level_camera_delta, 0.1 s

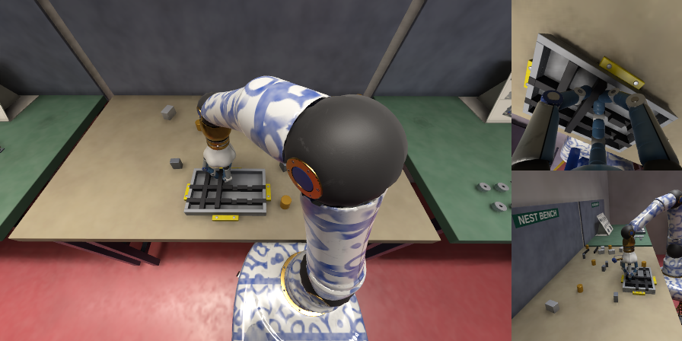R -110 518 341, -7 100 -5, 100 7 1, 8, tips 0 -17 146, 6 8 142, -5 8 142. Base. Head 0 55. Camera 1416, 0 82 57, 100 0 0

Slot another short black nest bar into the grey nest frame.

R500504501500500500492t500519489i486488489m515487488 B500500500 E499500
